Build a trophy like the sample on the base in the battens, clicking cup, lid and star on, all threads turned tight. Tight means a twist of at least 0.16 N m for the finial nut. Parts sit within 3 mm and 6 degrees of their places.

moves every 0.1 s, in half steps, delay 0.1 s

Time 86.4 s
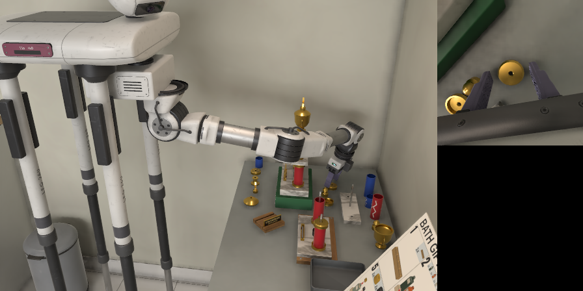C526 R601705594480597517565500576057e546630526

R500514500
hold
R500500500
R500500500500500500479
R500500500
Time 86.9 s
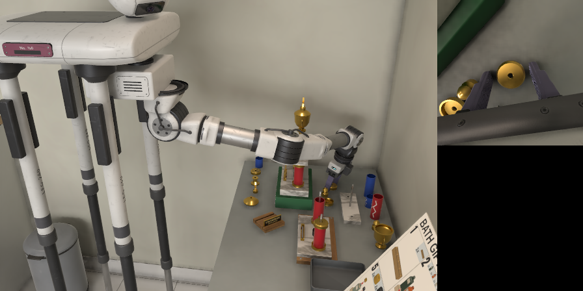C526 R601708594480597517565500576057e546632527

hold
hold
hold
hold
R500496500500500500494
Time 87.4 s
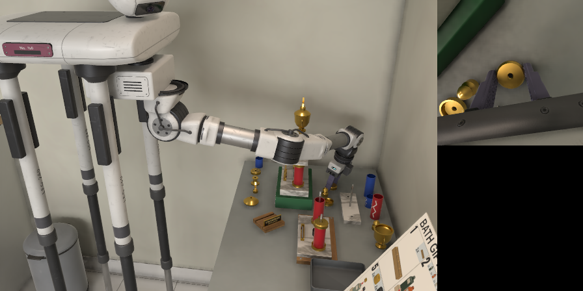C526 R601708594480597517565500576041e546632527

R499476498
R498452494500498500500
R495428483500494500500
R488416466500488500500
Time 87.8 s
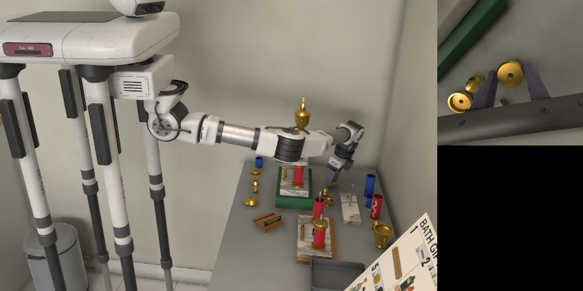C526 R601699593480597516563500578041e546627523

R479424442500478500500
R473440422501472502500
R471452412499468503500
R468458407499466503500
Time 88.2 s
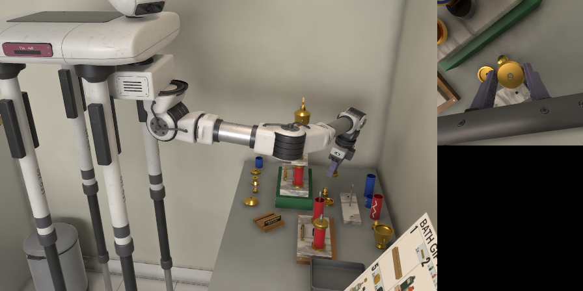C526 R595684577478597512547499588041e543619508

R468458405499466503500
R469458404499466503500
R470460406500466500500
R468460407500466500500
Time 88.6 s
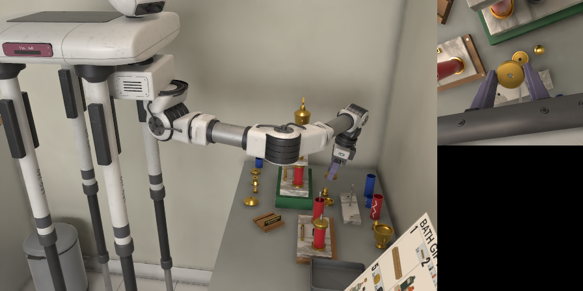C526 R589675557476597506523499597041e536614492

R468458407499466503500
R469460409499466503500
R474470420499470503500
R480482434499478503500
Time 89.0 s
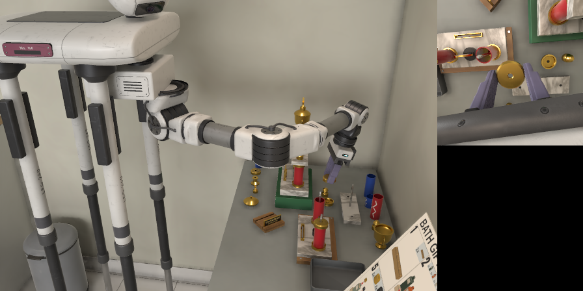C526 R582667538475597500498500600041e527608480

R487500460500486500500
R495512483500494500500
R498512496
hold
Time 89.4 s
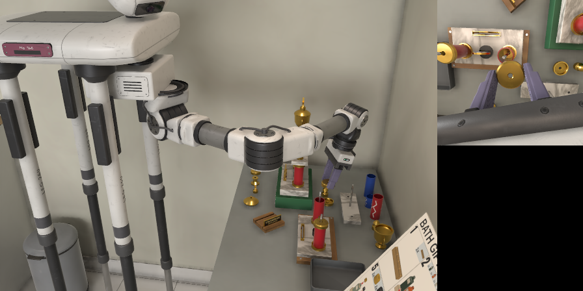C526 R580668532474597498492500600041e524609477

hold
hold
R479504492
R461508484
R468514486
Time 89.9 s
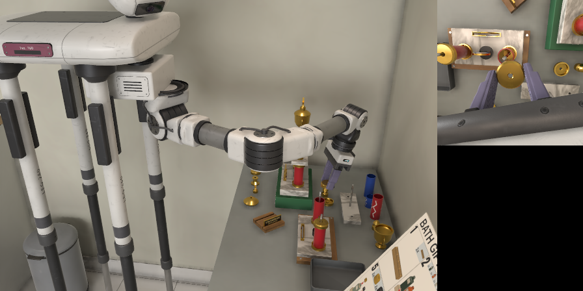C526 R577669531474597498492500600041e521609474

R484518494
R496524500
R500526500
R500532500500498500500
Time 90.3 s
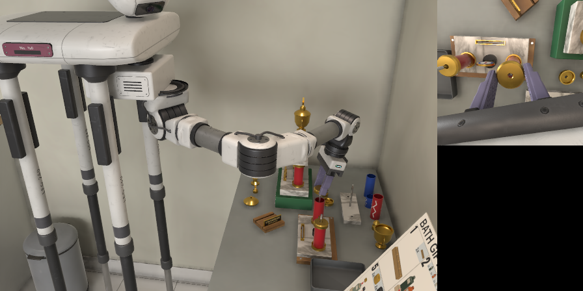C526 R574673530474597498492500600041e520611472

R500538500
R501536502
R501526502
R500514500
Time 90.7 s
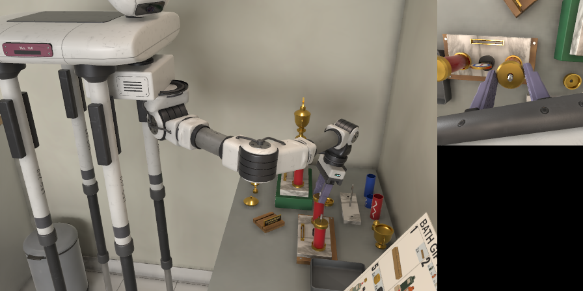C526 R574680530474597498491500600041e520615473

hold
hold
R500502500500500500510
hold
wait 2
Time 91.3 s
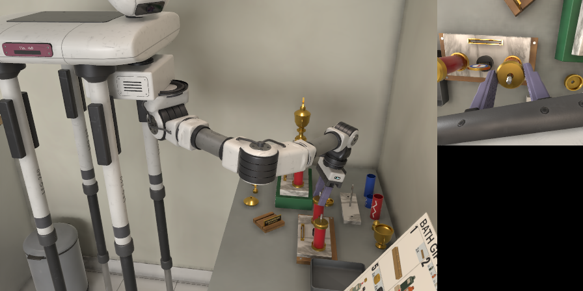C526 R574681530474597498491500600041e520615473

hold
hold
R500488500
R499472498
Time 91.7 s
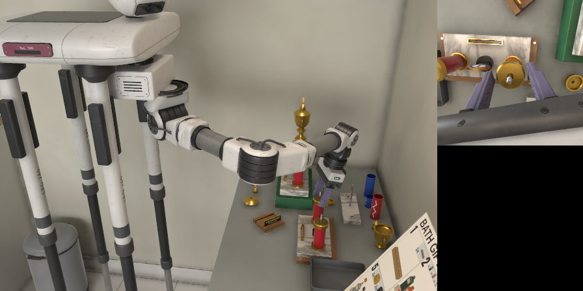C526 R574681530474597498491500600051e520615473

R487472499500496496495
R467486504501488493500
R447504508502480490487
R431516508503476486500
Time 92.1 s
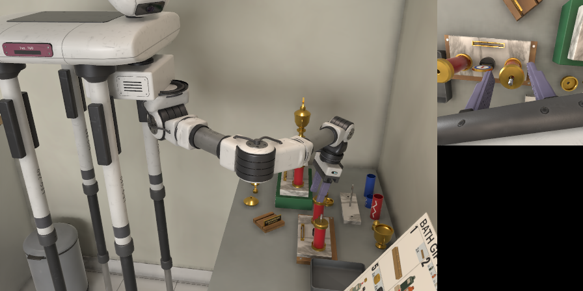C526 R569677530478598497485500599051e516613468

R423522507504474483485
R419524509504472485500
R420526511505470487492
R422526512507472486500
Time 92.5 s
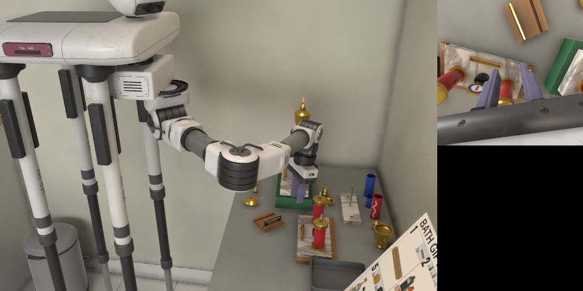C526 R552682532491600496465500594024e504615460

R432534510506476489500
R450546506505482491500
R471548504504490494500
R488536503
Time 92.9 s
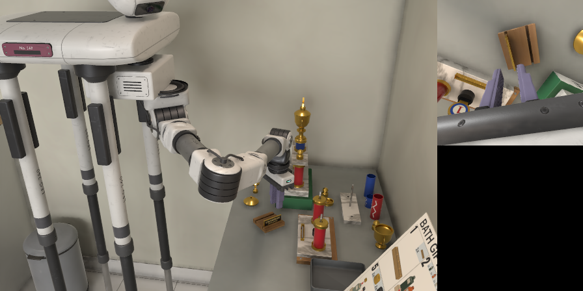C526 R539691534500600500450500587023e495619456

R497522499500498500497
hold
hold
hold
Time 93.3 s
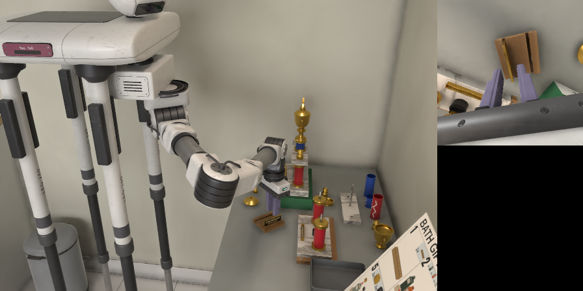C526 R539695534501600500449500586020e495620456

hold
hold
R499524498501502502500e498516501
R500546496e497532503
R500546496
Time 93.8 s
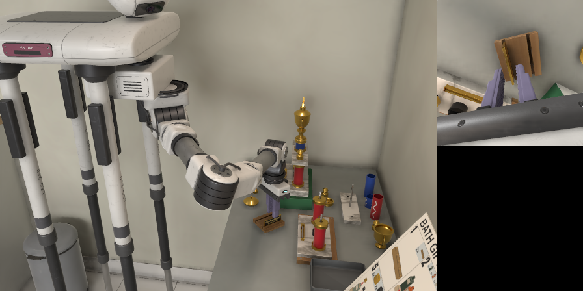C526 R539700534500600500450500587020e494624456

R499534498
R500518500
hold
hold
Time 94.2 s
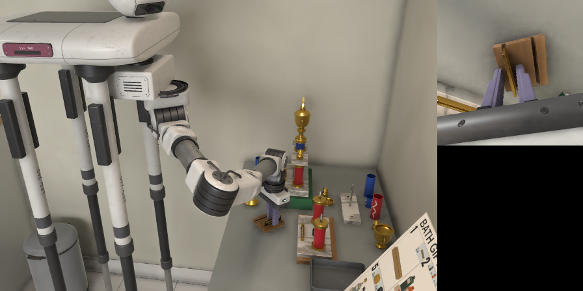C526 R539704533500600500450500587020e494626457

R498500501500500500480
hold
R500500500
hold
hold
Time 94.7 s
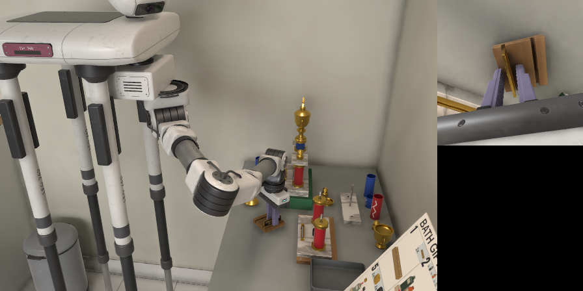C526 R538704533500600500450500587009e494626457

hold
R500496500
R500478500
R502464499500504500500
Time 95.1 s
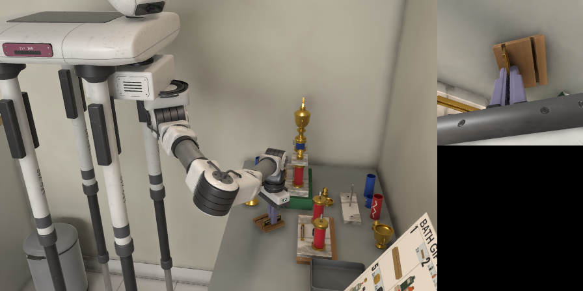C526 R538702533500600500450500587003e494625456

R507468495500516500500
R509482492500528500500
R511492491498534501500e495512498
R512494493498536501500e498514501
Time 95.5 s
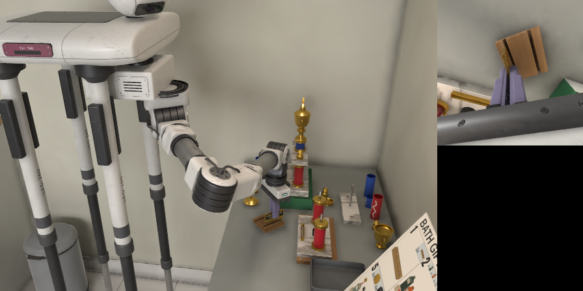C526 R540697532500600500467500594003e493624456

R512496493500538500500
R513496490500538500500
R513496490500536500500
R513496490500536500500
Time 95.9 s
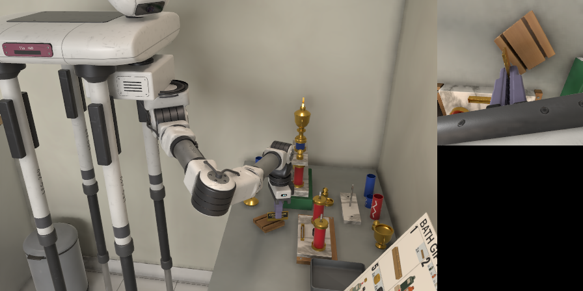C526 R543696530499600500494500600003e493625456

R513496490500538500500
R511494491500538500500
R511494491499538498500e496512502
R513496490499536498500e496514502
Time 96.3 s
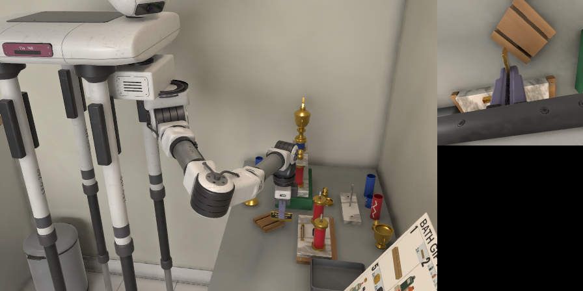C526 R545695528499600500520500598003e492626456

R513496490500536500500
R511496491500538500500
R512496493500538500500
R513494490500536500500
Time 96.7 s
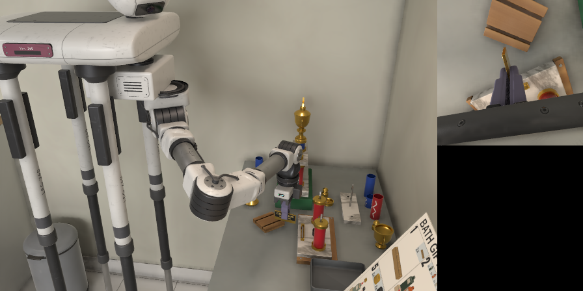C526 R548694526500600500550500587003e492629456

R513494490500536500500
R513496490500538500500
R513496490500538500500e499512503
R513496490499536498500e500514504
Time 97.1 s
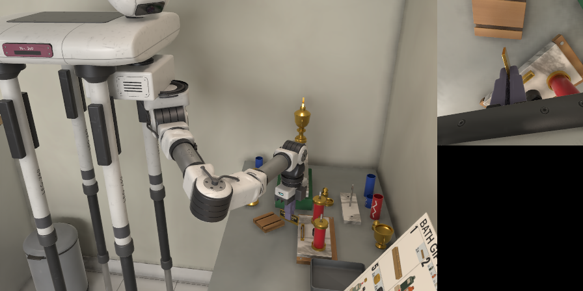C526 R551693524499600500572500569003e491630456

R511496491499536498500
R512494493500538500500
R514494492500538500500
R513496490500536500500
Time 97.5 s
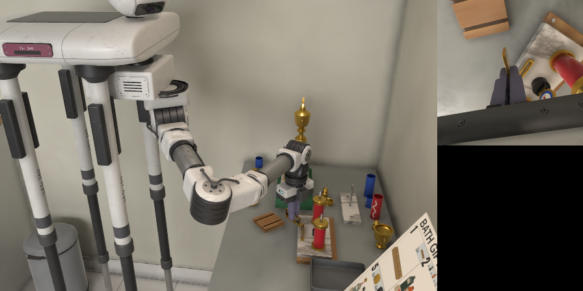C526 R554692522500600500589500546003e491632456

R511496491500536500500
R511494491500538500500
R513494490500538500500e502510504
R513496490500536500500e502512504
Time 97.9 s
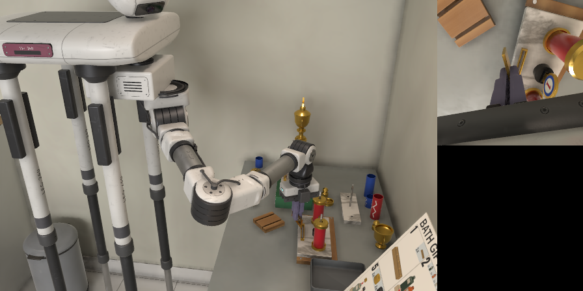C526 R557691520499600500598501519003e491633457

R513496490500536500500e502510504
R511496491499536498500
R511500491499534498500
R509508492500532500500
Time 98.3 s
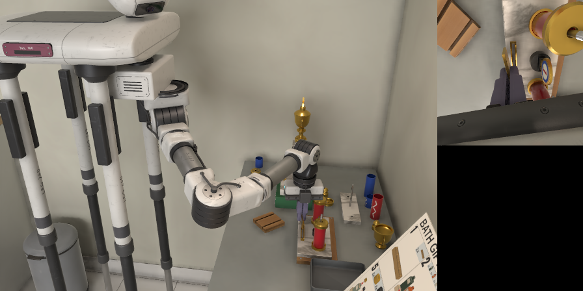C526 R559691517500600500600500492003e491635457

R507516495500520500500
R504520498500508500500
hold
R500504500
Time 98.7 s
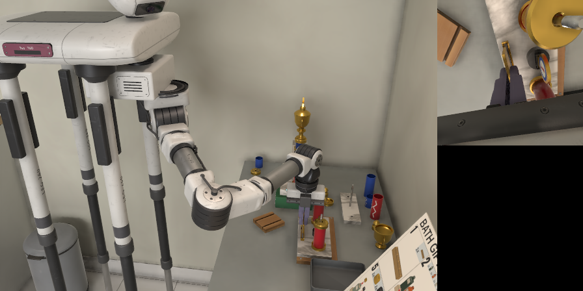C526 R560694517500600500598500482003e492636458

hold
hold
R501510502
R501520502500502500500
R500522500
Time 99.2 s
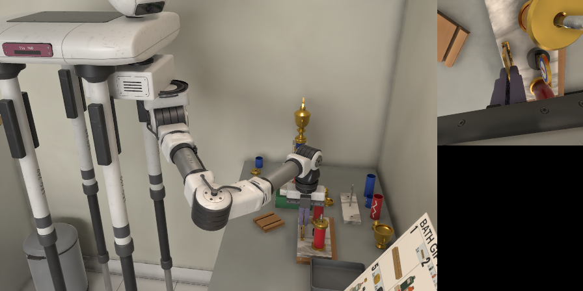C526 R560695517500600500598500482003e491637458

R500518500
R500516500
R500516500
R500510500
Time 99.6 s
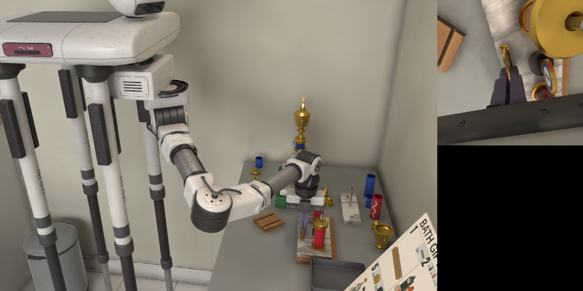C526 R560699517500600500598500481003e491639458

hold
hold
R500500500
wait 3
R500500500500500500510
hold
hold
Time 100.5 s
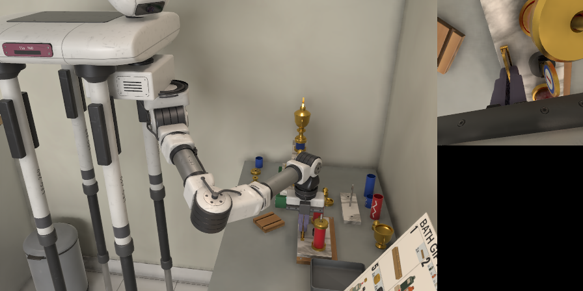C526 R560700517500600500598500481003e491639458

hold
R500494500
R500474500
R501454502
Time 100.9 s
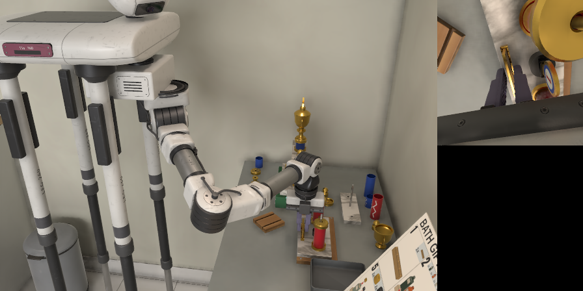C526 R560699517500600500598500481013e491638458

R503438501
R507426506500498500500
R515414513502494499500e525464502
R526410524504492500503e537466510
